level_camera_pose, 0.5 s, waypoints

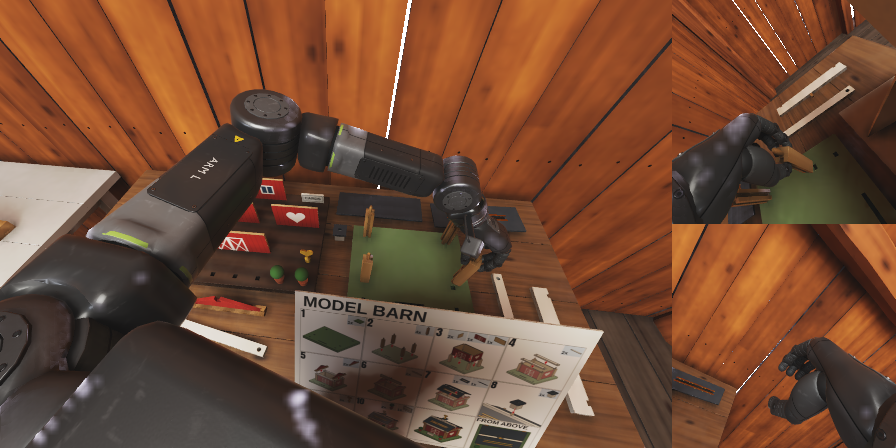R 496 135 166, 10 87 49, 18 -50 85, 40, tips 15 20 124, 21 74 125, 4 74 125, -12 75 122, -27 77 109. L 285 485 272, -3 100 -1, -99 -3 14, 12, tips 10 -37 124, 23 -65 125, 3 -63 122, -10 -40 66, -21 -39 59. Base. Head 22 51. Camera 1425, -1 79 62, 100 1 0
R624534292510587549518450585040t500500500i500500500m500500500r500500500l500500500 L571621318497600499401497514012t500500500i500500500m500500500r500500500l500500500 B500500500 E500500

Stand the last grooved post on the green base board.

R624534292510586549518450585040i500499500 L571622318498600500401498514000t503488495i498508498m500504499l501500500 E500499
